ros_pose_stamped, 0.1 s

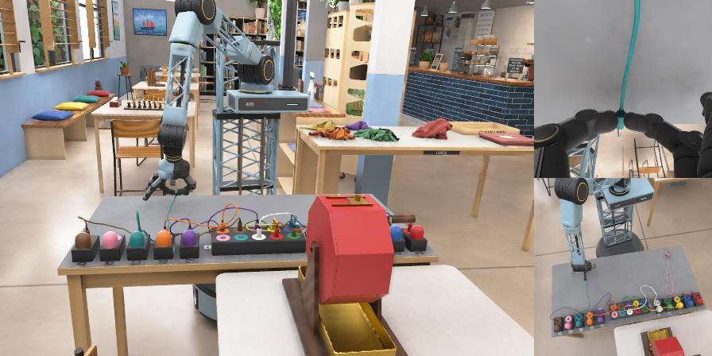R 417 -413 43, -39 5 -92, -20 -98 4, 6, tips 0 -19 158, 30 109 169, 0 11 160, -30 107 170. Base. Camera 1984 -549 614, -91 29 -31, 30 95 4
pose: {position: {x: 0.4167, y: -0.4134, z: 0.0432}, orientation: {x: -0.974, y: 0.105, z: 0.202, w: 0.002}}
gripper: {position: 0.0062}
thumb: {thumb_x: 0.0000, thumb_y: -0.0185, thumb_z: 0.1575}
index: {index_x: 0.0303, index_y: 0.1088, index_z: 0.1690}
middle: {middle_x: 0.0000, middle_y: 0.0110, middle_z: 0.1604}
ring: {ring_x: -0.0303, ring_y: 0.1066, ring_z: 0.1701}
base: {forward: 0.0000, left: 0.0000, turn_left: 0.000}

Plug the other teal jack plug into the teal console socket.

pose: {position: {x: 0.4516, y: -0.3960, z: 0.0716}, orientation: {x: -0.984, y: 0.108, z: 0.141, w: -0.007}}
gripper: {position: 0.0000}
thumb: {thumb_x: 0.0000, thumb_y: -0.0153, thumb_z: 0.1557}
index: {index_x: 0.0303, index_y: 0.1079, index_z: 0.1694}
middle: {middle_x: 0.0000, middle_y: 0.0072, middle_z: 0.1584}
ring: {ring_x: -0.0303, ring_y: 0.1070, ring_z: 0.1704}
base: {forward: 0.0001, left: 0.0000, turn_left: 0.000}
